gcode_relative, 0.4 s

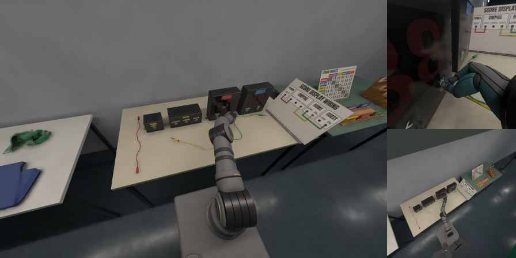R 686 -322 57, 71 5 -70, 7 -100 0, 0, tips 15 37 103, 15 45 106, 6 37 58. Base. Head -14 49. Camera 17 140 758, 63 -16 -76, -24 -97 0

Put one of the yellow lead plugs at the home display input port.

G91 G1 X-0.4 Y0.4 Z0.0 A0.0 B0.2 C-0.1 S3.5
M100 (thumb) -4.5 -38.7 16.1
M100 (index) -6.5 39.0 18.0
M100 (middle) 0.0 0.0 3.2
M100 (base) -0.4 0.1 0.0
